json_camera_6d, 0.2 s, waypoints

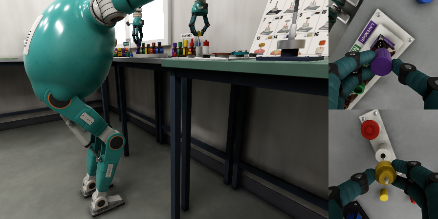R 188 -413 1053, 1 96 28, -96 9 -27, 17, tips 0 -16 144, 12 18 146, -12 17 146. L -171 -455 1311, 2 96 27, 34 -26 90, 17, tips 0 17 144, 12 -18 145, -12 -17 146. Base. Camera 883, -2 -96 -28
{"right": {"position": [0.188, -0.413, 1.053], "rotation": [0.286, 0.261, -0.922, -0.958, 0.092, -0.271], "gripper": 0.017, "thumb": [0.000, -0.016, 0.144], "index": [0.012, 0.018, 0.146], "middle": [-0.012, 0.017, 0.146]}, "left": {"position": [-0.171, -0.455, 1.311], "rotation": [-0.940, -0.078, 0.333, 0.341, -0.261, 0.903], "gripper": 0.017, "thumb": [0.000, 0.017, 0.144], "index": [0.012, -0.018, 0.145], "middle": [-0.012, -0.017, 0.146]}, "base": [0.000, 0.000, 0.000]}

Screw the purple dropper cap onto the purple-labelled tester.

{"right": {"position": [0.152, -0.431, 1.068], "rotation": [0.415, 0.246, -0.876, -0.910, 0.126, -0.396], "gripper": 0.002, "thumb": [0.000, 0.016, 0.126], "index": [0.012, -0.010, 0.133], "middle": [-0.012, -0.010, 0.133]}, "left": {"position": [-0.170, -0.454, 1.311], "rotation": [-0.676, -0.189, 0.712, 0.737, -0.203, 0.645], "gripper": 0.002, "thumb": [0.000, -0.015, 0.126], "index": [0.012, 0.008, 0.133], "middle": [-0.012, 0.009, 0.133]}, "base": [0.000, 0.000, 0.000]}
